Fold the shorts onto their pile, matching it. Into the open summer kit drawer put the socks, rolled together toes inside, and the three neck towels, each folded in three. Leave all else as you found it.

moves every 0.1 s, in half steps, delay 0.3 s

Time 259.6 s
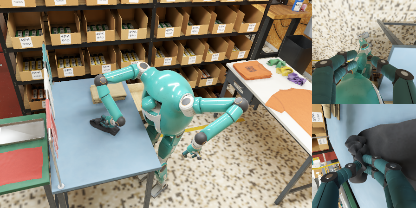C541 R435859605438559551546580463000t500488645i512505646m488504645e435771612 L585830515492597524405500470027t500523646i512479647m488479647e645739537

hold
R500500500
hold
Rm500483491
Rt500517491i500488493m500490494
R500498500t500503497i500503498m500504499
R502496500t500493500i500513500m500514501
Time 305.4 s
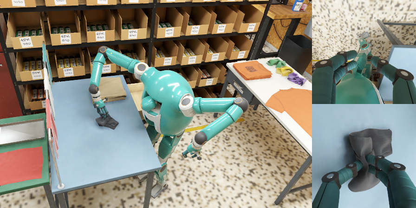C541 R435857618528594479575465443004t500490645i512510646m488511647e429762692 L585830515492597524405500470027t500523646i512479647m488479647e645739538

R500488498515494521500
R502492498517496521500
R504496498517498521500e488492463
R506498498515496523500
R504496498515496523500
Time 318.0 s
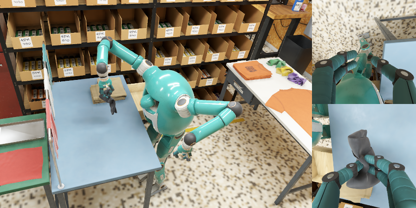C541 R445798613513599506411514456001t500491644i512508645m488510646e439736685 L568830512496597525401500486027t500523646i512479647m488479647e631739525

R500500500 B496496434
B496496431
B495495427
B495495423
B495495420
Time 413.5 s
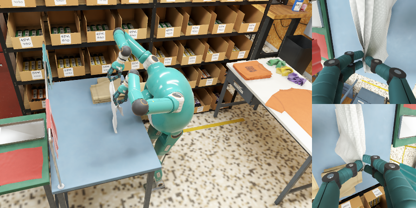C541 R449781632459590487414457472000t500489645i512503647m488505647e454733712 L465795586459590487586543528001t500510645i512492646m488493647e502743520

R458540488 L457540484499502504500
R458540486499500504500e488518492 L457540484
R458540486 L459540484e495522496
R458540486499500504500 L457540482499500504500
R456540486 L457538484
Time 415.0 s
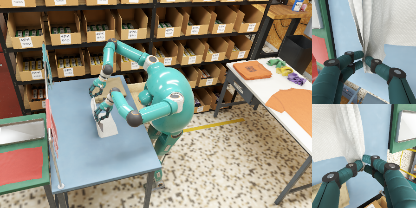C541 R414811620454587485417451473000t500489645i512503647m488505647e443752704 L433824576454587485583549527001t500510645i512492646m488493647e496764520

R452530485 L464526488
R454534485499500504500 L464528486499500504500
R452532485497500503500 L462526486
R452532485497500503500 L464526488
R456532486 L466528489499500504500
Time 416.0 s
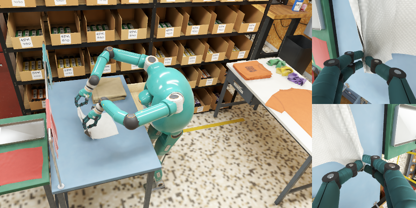C541 R390830612449585483419447474000t500490645i512503647m488506647e438766693 L413839569450585484581553527001t500510645i512492646m488493647e491774524

R471552492499500502500e497534481 L477538492e492518514
R470548490e500532479 L477534492
R472550490497500503500e500532477 L477532492499500502500
R472552490e500536477 L479538492
R472550490499500502500e501536475 L477536494499500502500
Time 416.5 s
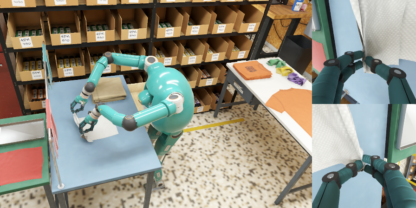C541 R382843610449584483420446474000t500490645i512503647m488506647e437773687 L407848567448584483580555526001t500510645i512492646m488493647e490779527

R472550490e502536471 L477534494
R472550490499500502500e504536472 L477534492499500502500
R471544492e504534472 L479532492
R483530495499500502500e503522482 L489520495499500502500
hold
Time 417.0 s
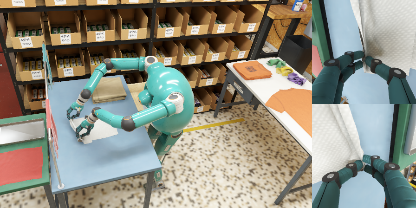C541 R374857607447583482421445475000t500490645i512503647m488506647e438783679 L401858566448583483579555526001t500510645i512491646m488493647e488786532

L500498500
hold
hold
hold
R496482499 L496488499
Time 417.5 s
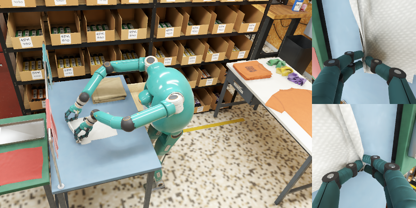C541 R372861607447583482421444475000t500490645i512503647m488506647e438786677 L400861565447583483579556526001t500510645i512491646m488493647e487788533

R494462498499500502500 L492476498499500502500
R494452498 L491470495
R494456498 L493472496
R492456498 L490472497499500502500
R492456498499500502500 L490472497
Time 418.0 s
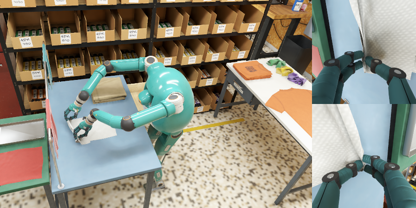C541 R371854606446582482422443475000t500490645i512503647m488506647e438783678 L398857565446582482578557526001t500510645i512491646m488493647e487786532

R494456498 L492472498
R494458498 L492470498499500502500
R492456498501500502500e501472498 L491472495
R492456498e501470498 L491472495
R494456498 L491472495498500501500
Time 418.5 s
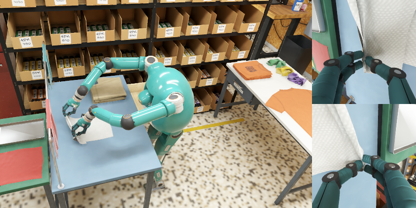C541 R369843606445582482422443475000t500490645i512503647m488506647e437777679 L396849564445582482578558525001t500510645i512491646m488493647e487782532

R494458498 L492472498
R492454498499500502500 L492470498499500502500
R492458498 L493474496
R496476501 L497486497
L498494499
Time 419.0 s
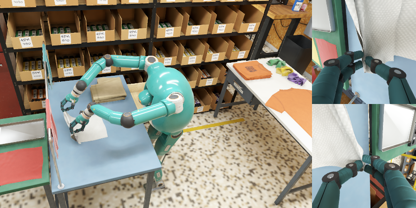C541 R367831605444581482423441474000t500490645i512503647m488506647e437770679 L394841563444581482577559525001t500510645i512491646m488493647e486778532

hold
hold
R500498500
hold
hold
hold
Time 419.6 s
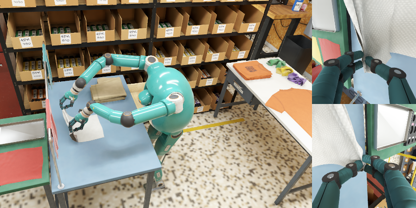C541 R367828605444581482423441474000t500490645i512503647m488506647e437769679 L393839563444581482577559525001t500510645i512491646m488493647e486778532

R500508500501500496500t500522487i500483490m500483490 L498508499501500496500t500479488i500516492m500518490
R498516499502500492500t500506495i500501497m500500497 L498512499502500492500t500496496i500500497m500502496
R496520499502500492500t500483500i500523500m500520500 L499516498503500490500t500518500i500481500m500481499e495500511
R498520499502500492500t500474501i500530501m500525501 L499514498502500492500t500527502i500473501m500477500
R498520499502500492500t500470501i500530501m500526501 L498512499502500492500t500530502i500473501m500474501
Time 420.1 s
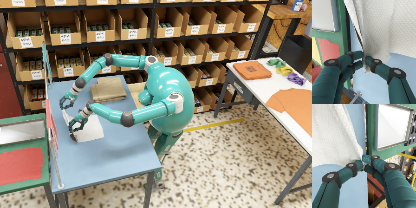C541 R367829605446582482422443474000t500490645i512503646m488506647e437769679 L393840563446582482578557525001t500510644i512491646m488492647e486778533

R499518498502500492500t500483500m500518500 L498514501503500490500t500517501i500484501m500482500
R501512498502500494500t500494500 Lt500506500i500494500
Ri500503500 Lm500496500
Lt500499500
hold
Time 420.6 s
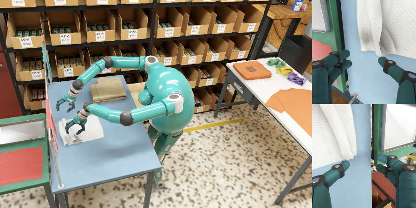C541 R366834605452586484418450473056t500462645i512536647m488534647e438773674 L392844563453587484582550527057t500538646i512464647m488465647e484779536

hold
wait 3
R516490511502500492500 L511486507504500495500
R534482520504500487500 L521474514506500487500
R541476524506500485500 L524466517506498485500
R543484524507500483500e500476521 L527472516507498483500
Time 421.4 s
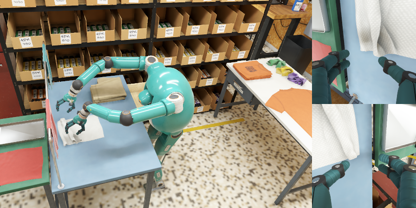C541 R367834605453587484418450473057t500463646i512536647m488536647e438772675 L393844563453587484583550527056t500537646i512464647m488464647e484779536

R540496521506500485500 L527484516504500485500
R538510521506502487500 L529498516504500487500
R540522521504502487500 L531510517504500487500
R537526523504500487500 L531512515503500488500
R538528521503500488500 L531512517505500489500
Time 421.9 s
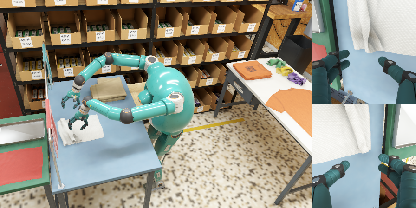C541 R378830611465593489412463471057t500463646i512536647m488536647e437768681 L400838567465593489588537529056t500537646i512464647m488464647e484775536

R538528521503500488500 L531514517505500489500
R538528519503500488500 L531514517503500488500e501500498
R538528519503500488500 L533516517503500488500e501500498
R538530521506500487500 L531514517503500488500e501502498
R534526520505500489500 L529514516503500488500
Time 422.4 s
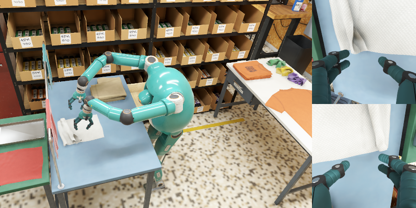C541 R389838617475597492408474470057t500463646i512536647m488536647e437770688 L409841572475597492592526530056t500537646i512464647m488464647e485776535

R522518512502500492500 L518510509
hold
hold
L500500500
R501502498 L500502500
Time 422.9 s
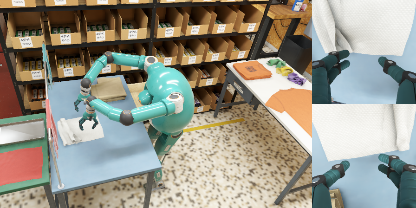C541 R397844621484598495406483470057t500463646i512536647m488536647e437772691 L416844575483598494594518531056t500537646i512464647m488464647e485777534

R499514498501498496500 L500514500503498497500
R497526497502496492500e498510483 L500526500504496493500
R497532497504496493500 L498532499503496490500
R497530497504496493500 L498532499503496490500
R498534499503496490500 L500532500505496491500
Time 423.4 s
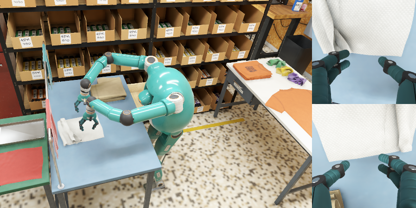C541 R397847621487599495406486468057t500463646i512536647m488536647e437774689 L416847576486599496594515532056t500537646i512464647m488464647e485779535

R497534497503496490500 L498532499505496491500
R497532497502496492500 L498532499502498492500
R499532498502496492500 L498532499502498492500
R498532499 L500532500
R500532500 L500532500
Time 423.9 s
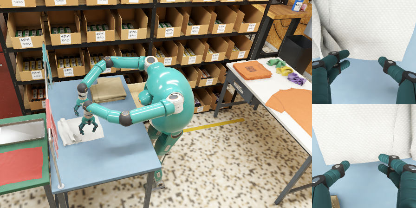C541 R396856620495600498407494465057t500463646i512536647m488536647e437780683 L416856575495600499593505535056t500537646i512464647m488464647e483784540

R500534500 L500534500
R500530500 L500532500
R500520500 L500520500
hold
hold
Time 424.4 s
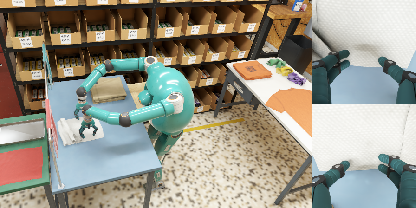C541 R396865620497600498407497464057t500463646i512536647m488536647e438785680 L416865576497600499593503536056t500537646i512464647m488464647e483790543

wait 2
R500502500
L500502500
R500502500
R500502500 L500504500
R500502500
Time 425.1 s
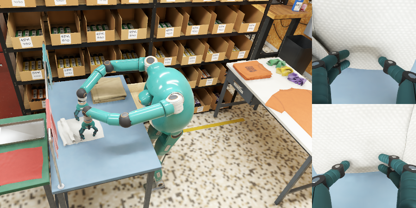C541 R396866620497600498407496464057t500463646i512536647m488536647e438786680 L416865576497600499593503536056t500537646i512464647m488464647e483790543

hold
hold
R508502502 L508500502
R521502506 L521502508
R530502510 L531502508
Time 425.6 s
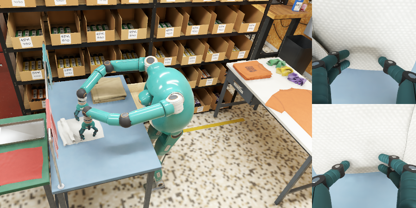C541 R396866620497600498407497464057t500463646i512536647m488536647e438786680 L416866576497600499593503536056t500537646i512464647m488464647e483791544

R534502513 L533504509
R534502513 L532504511
R532504511 L534504511
R532504511 L534504511
R534502511 L535502510t500502501
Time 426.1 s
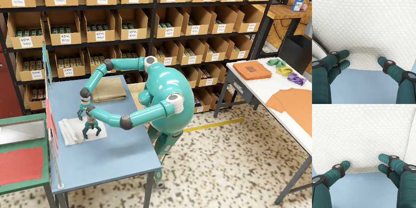C541 R402866622497600499407496464056t500463645i512536647m488536647e438785685 L422866578497600499593503536055t500536645i512464647m488464647e485790539

R534502511 L535502510
R534502511 L533502509t500503501
R534502513 L532504511t500503500
R532502513t500498500 L534504511
R525502509 L527504507
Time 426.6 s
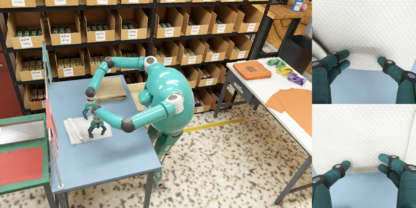C541 R412866625497600498407496464055t500464645i512536647m488536647e438784693 L432866581497600499593503536055t500536646i512464647m488464647e488790532

R513502504 L513502504
hold
Rt500498501
hold
R498498501t500504501i500495500m500495500 L499500496
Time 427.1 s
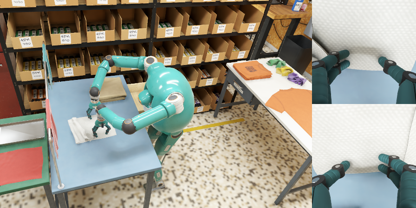C541 R417866627497600498407496464056t500463645i512536647m488536647e438783696 L437866583497600499593503536057t500537645i512464647m488464647e489791530

R496492501502502501500t500505500 L498496491
R490488499i500495500m500495500 L493494488498498499500
R485490494t500506500i500495500m500495500 L484494489t500499500
R483496493t500504499i500497499m500497499 L477498492500500500500
R483498493t500513497i500490498m500490498 L475500491
R483498495t500505499i500496499m500496499 L475500491
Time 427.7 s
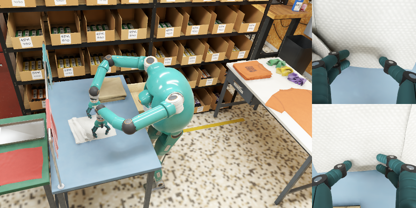C541 R416864627497600499407497465046t500468646i512531647m488531647e438782695 L435865581497600498593503537058t500538645i512464647m488464647e489790530

R483498495t500511498i500492499m500492499 L477500492
R483498495t500495501i500503501m500503501 L477502492
R485500496 L477502494
R487502494t500492502 L476500496
R487502494t500496501 L476500497
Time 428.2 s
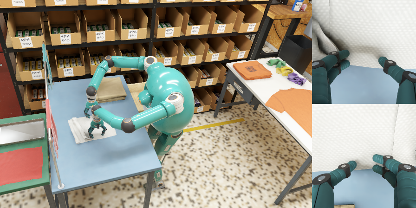C541 R411863625497600499407497465028t500479644i512523646m488523645e438783692 L429865578497600499593503537057t500538645i512464647m488464647e487790533

R487500496 L476500497
R487500496 L478500496
R487502494 L489500501
R483504493 L506500508
R487504496 L514500510
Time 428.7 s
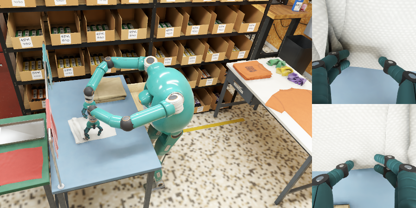C541 R408863624497600499407497465040t500471645i512528646m488528646e438783691 L423865577497600499593503537057t500538645i512464647m488464647e486791537

R492502498 L511500505
R498500499 L504500501
hold
hold
R500502500 Lt500495500i500505500m500505500
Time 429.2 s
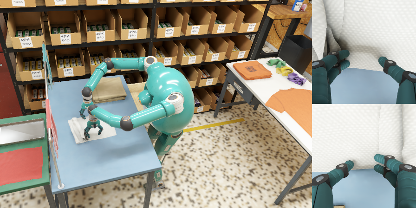C541 R405864623497600499407497465040t500471645i512528646m488528646e438784688 L424865579497600499593503537057t500538645i512464647m488464647e486791537

R502504501500498500500
R504506501 L499502502500502500500t500495500i500505500m500505500
R504506501 Lt500495500i500505500m500505500
Lt500496499i500503499m500503499
R500500500498500499500 Lt500488497i500509498m500510498
Lt500497499i500503499m500503499
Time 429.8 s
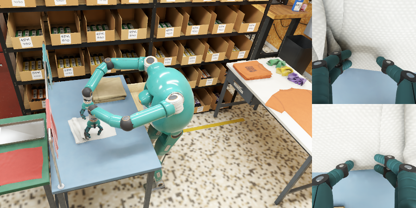C541 R405865623497600499407497464040t500471645i512528646m488528646e438785688 L424865579497600499593503536046t500532646i512469647m488469647e485791537

R500500500 Lt500490498i500508499m500508499
Lt500504502i500498501m500497501
hold
hold
R500504500 L500502500
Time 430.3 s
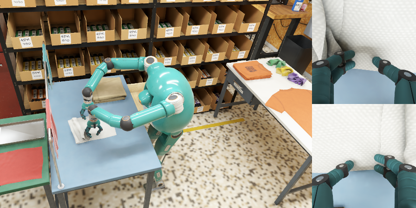C541 R405865623497600498407497464040t500471645i512528646m488528646e438785689 L424865579497600499593503536029t500523644i512476645m488477646e485791537

R500506500 L500506500
R500508500 L500508500t500501500
R500506500 L500508500
R500508500 L500508500
L500508500
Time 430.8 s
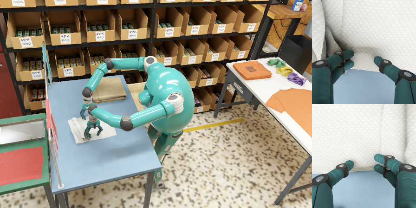C541 R405866623497600498407497464040t500471645i512528646m488528646e438785689 L424866579497600499593503536039t500528646i512473646m488472646e485791537

hold
hold
Rt500508500i500492500m500492500 Lt500493500i500508500m500508500
Rt500511500i500488500m500489500 Lt500489500i500511500m500512500
Rt500511500i500488500m500488500 Li500512500m500512500
Rt500501500i500499500m500499500 Lt500499500i500501500m500501500
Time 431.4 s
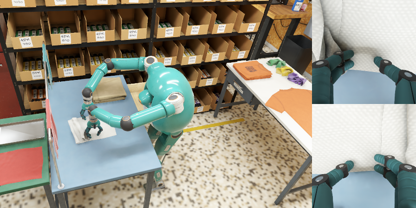C541 R405866623498600499407497464038t500472645i512527647m488527646e438786688 L424866579498600499593503536037t500528645i512473646m488473646e485792538

Rt500504499i500497499m500496499 L499504498t500496499i500504499m500504499
Rt500507498i500495498m500494498 Lt500493498i500505498m500506498
R499504502
Rt500505499 L498504499t500495499
R500504500i500497500 L498504499i500503500
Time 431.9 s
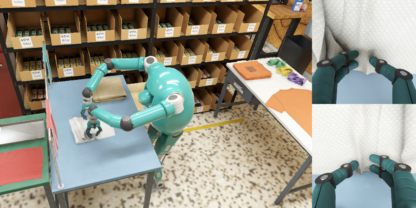C541 R405866623497600498407497464017t500483644i512517646m488517646e438786688 L424866579497600499593503536016t500517644i512484646m488484646e485792537

Rt500502500i500497500m500498500 L500504500t500498500m500502500
R500506500 L500506500i500502500
Rm500498500 Li500502500m500502500
Rt500502500i500498500m500498500 Lt500499500i500502500m500502500
R500508500 L502508501t500499500i500502500
Rm500498500
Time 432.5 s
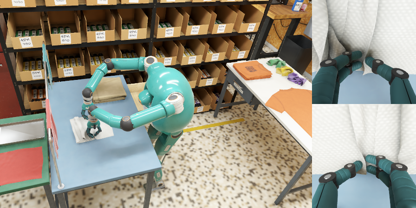C541 R405867623497600498407496464005t500489643i512511645m488511645e438786688 L424867579497600499593504536003t500510642i512490645m488490645e486792538

Lt500501501
Rm500499500 Lt500502502i500499501m500499501
Rt500500501i500499500 Lt500503502i500498501m500498501
Rt500499501i500500501m500500501 Lt500504502
Rt500498502i500501501m500501501 Li500498501m500498501
hold
Rt500503499i500497499m500497499 Lt500499500i500502500m500502500
R502506501t500512495i500490496m500490496 L500506500t500491496i500508497m500508497
Rt500520489i500483492m500483492 Lt500483491i500515494m500515494
Rt500520489i500483492 L500504500t500482490i500515493m500515493
Rm500483493 Lt500483491
Rt500517491 Li500513494
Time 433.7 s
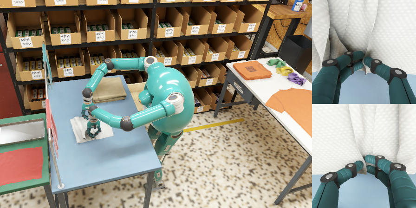C541 R405867623497600498407496464000t500492642i512509645m488510645e438786688 L424867579497600499593503536000t500507642i512494644m488493644e486792537

Lm500514494
Ri500485493 L500506500
R499506502 Lt500483491i500514494
hold
Rt500517491
Lm500515493
Li500515493
Rt500517490i500484492m500485493
hold
R499494502499502502500 L499494498499502502500t500482490
R498470501499506502500 L497468497499504504500
R496448501499508504500 L494444498499506504500
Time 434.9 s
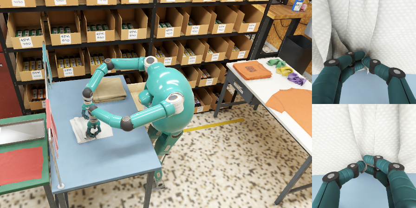C541 R405867623497600498407496464000t500494642i512507645m488507644e438786688 L424867579497600499593503536000t500506642i512494644m488494644e486792538

R498438501498506506500 L494436498499506504500
R502442501498504506500 L496440499498504506500
R502440501498502506500 L499440498498502506500
R502440501498502506500 L499440498496500505500
R502440501498500506500e501460511 L500440500496500505500e503460490
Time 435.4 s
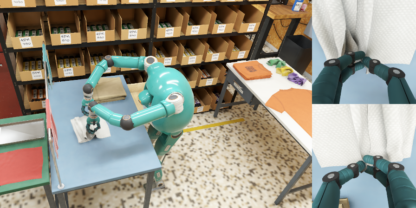C541 R405854623492600497406492468000t500494642i512507645m488506644e438779692 L423854578492600498595508532000t500505642i512494644m488494644e486785534

R502440501498500506500 L500440500498500506500e503460490
R502440499498500506500 L499440498498500506500e505464491
R504442501498500506500 L499442498498500506500
R502440501498500506500 L500440500498500506500
R502440501498500506500 L500440500498500506500
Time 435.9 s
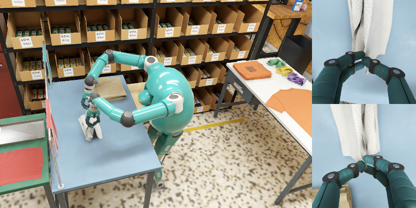C541 R405837623486599496406485469000t500494642i512507645m488506644e438769696 L423837578486599496594515531000t500505642i512494644m488494644e487775531

R502440501498500506500 L500440500498500506500
R506442500498500506500 L503440497498500506500
R511440497498500506500 L507440498496500505500
R514442495498500506500 L511442497496500505500
R513440497498500506500 L511442497498500506500e513464491
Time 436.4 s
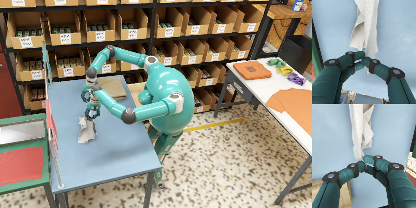C541 R406820623480598494407479469000t500494642i512507645m488506644e440761699 L423820577480598494593521531000t500505642i512494644m488494644e488767529

R515442498499500504500 L512442495498500506500
R513442497499500504500 L514440495498500506500
R514444495498500506500e508468500 L513442497499500504500
R514440495498500506500 L511440497499500504500
R515440498498500506500 L511440497498500506500
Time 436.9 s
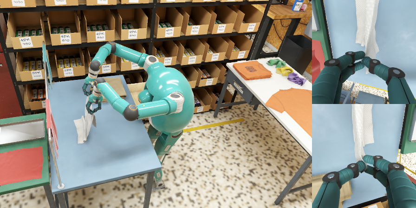C541 R410804622475597492408474470000t500494642i512507645m488506644e442754700 L426804576475596492592527530000t500505642i512494644m488494644e491758527

R515442498498500506500 L514442495496500505500
R513442497498500506500 L512440495496500505500
R513440497498500506500 L511442497498500506500
R518444495 L518444495499500504500
R527448491499502504500 L527448491499500504500e522468489
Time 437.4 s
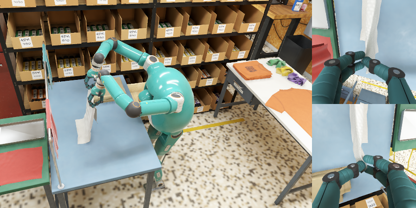C541 R414788622469595490410468470000t500494642i512507645m488506644e444746700 L429788575470595490590532529000t500505642i512494644m488494644e494750526

R532450488499500504500 L532450488499500504500
R537452487499500504500e513466489 L537452487499500504500
R537452487499500504500 L536452489499500504500
R537452487499500504500 L537452487
R535454487499500504500 L535454487499498502500e530468488
